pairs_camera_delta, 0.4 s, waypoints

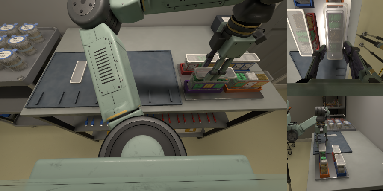R 236 -91 408, 0 50 87, 2 87 -50, 51. Base. Head -1 60. Camera 433, 0 -50 -87

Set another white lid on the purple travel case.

position x=-4 y=+9 z=+16 grip=-3 | base forward=+0 left=+0 turn_left=+0.0 | head pan=-0.2 tilt=-0.1
